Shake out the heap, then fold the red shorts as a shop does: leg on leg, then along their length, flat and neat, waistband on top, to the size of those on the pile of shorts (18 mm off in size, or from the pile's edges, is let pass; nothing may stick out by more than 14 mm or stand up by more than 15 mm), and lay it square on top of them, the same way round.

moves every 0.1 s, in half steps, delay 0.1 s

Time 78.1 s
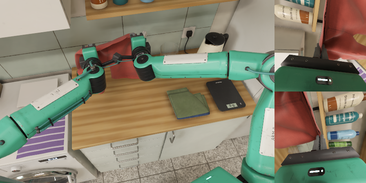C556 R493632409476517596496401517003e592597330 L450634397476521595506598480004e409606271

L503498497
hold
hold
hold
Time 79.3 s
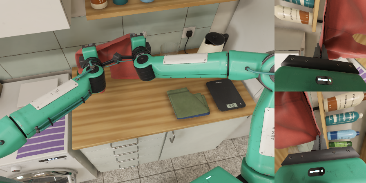C556 R493632410476517596496401517003e592597330 L450633397476521595505598480004e409606271

hold
hold
R503500497499500498500 L500500497
R502504496496500498500 L497504497497500500500
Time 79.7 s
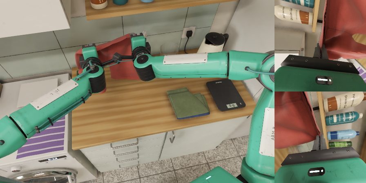C556 R493632410476517596496401517003e592597330 L450633397476521595505598480004e409606271

R503508495493502498500 L495506497493502498500
R503510495492502499500 L495506497493502498500
R500508494493502498500 L495508497493502498500e493510504
R503496497500500500500 L503496497500500500500e501502504
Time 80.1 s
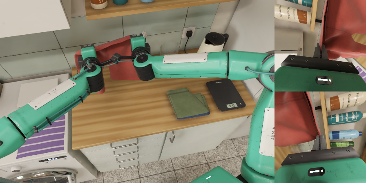C556 R493634409477521595495402520003e592597330 L449635397477524594506597477004e408607270

hold
hold
R504498499 L503498497501500502500
hold
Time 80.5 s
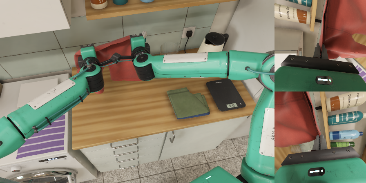C556 R493634409476522595495402521003e592596330 L449635397477525594506597476004e408607270

hold
hold
hold
hold
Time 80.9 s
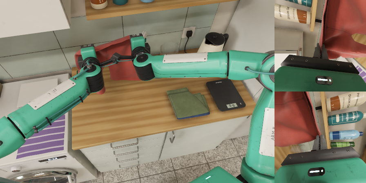C556 R493634409476522595495402521003e592597330 L448635398477524594506597477004e408607270

hold
hold
hold
hold
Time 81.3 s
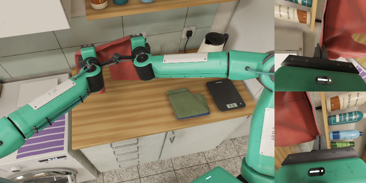C556 R493634409476522595495402521003e592597330 L449635397477524594506597477004e408607270

hold
hold
hold
hold
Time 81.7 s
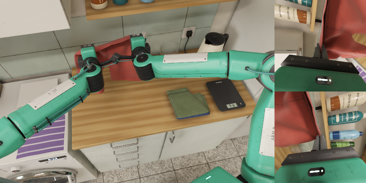C556 R493634409476522595495402521003e592597330 L449635397477524594506597477004e408607270

hold
hold
hold
hold
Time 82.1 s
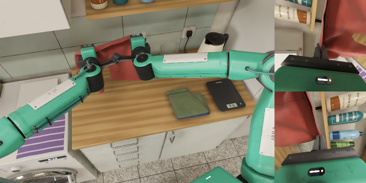C556 R493634409476522595495402521003e592597330 L449635397477524594506597477004e408607270

hold
hold
hold
hold
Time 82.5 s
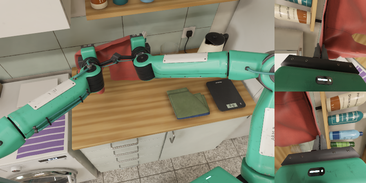C556 R493634409476522595495402521003e592597330 L449635397477524594506597477004e408607270

hold
hold
hold
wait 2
R503504500499502498500 L502502499497500500500
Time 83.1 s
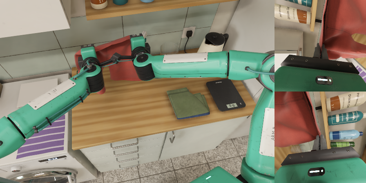C556 R493634409476522595495402521003e592597330 L449635397477524594506597477004e408607270

R498538504486504496500 L497532508489502499500
R496558501476506494500 L495550512482506497500e488528523
R499496469487506498500 L500492479493504498500e477518491
R504430444503502500500 L505428448506502500500
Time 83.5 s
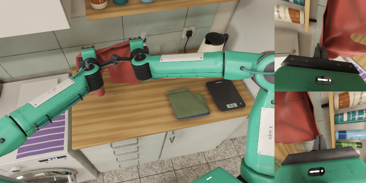C556 R492642409480532593493405531003e589598332 L448642399480532592506595468004e407609273

R491488487499500498500 L492486488499500498500
R477584549486500496500 L475582551487500498500e503536558
R484538530496500498500 L481538530494500500500e497514518
R501434462510500502500 L501432462510500502500e489478448
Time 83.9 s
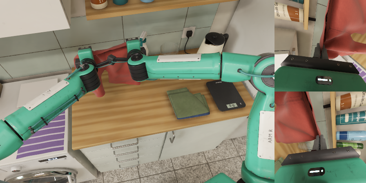C556 R490644409481535592492407535003e586599332 L445644400480535591507594466004e404612273

R500462463504500502500 L500460463504500502500e493494477
R481570524489500499500 L483570523490500498500e502532551
R477590547486500496500 L477592544485500498500
R489532509 L488532508
